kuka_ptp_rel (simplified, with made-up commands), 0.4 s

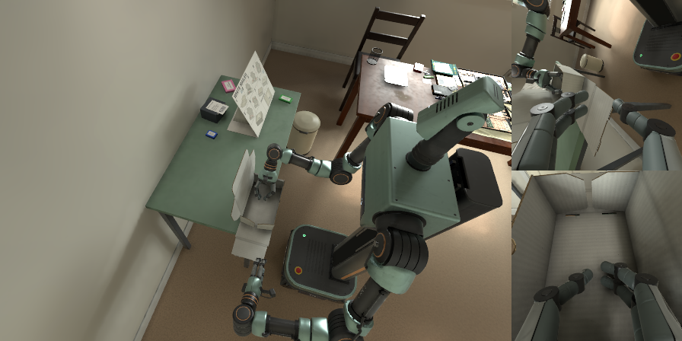R joints 9 -9 92 30 -97 6, 466 -39 826, 2 62 -78, 100 -1 2, 10, tips 0 -14 146, 12 14 146, -12 13 147. L joints 1 37 80 97 -96 -87, 390 279 856, -8 -87 -49, -22 49 -84, 35, tips 0 32 146, 12 -20 147, -12 -20 147. Torso joints 741. Base. Camera 409 497 1906, 10 -53 -84, -96 -26 5

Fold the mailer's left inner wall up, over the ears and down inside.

R: GRIP(18.4)
R: SET_middle({middle_x 0.0, middle_y 1.1, middle_z -1.0})
L: PTP_REL {A1 -1.94, A2 0.36, A3 -2.70, A4 -0.56, A5 0.45, A6 -16.69}
L: GRIP(16.1)
L: SET_thumb({thumb_x 0.0, thumb_y -7.5, thumb_z -0.9})
L: SET_index({index_x 0.0, index_y 4.2, index_z -1.0})
L: SET_middle({middle_x 0.0, middle_y 4.9, middle_z -1.0})
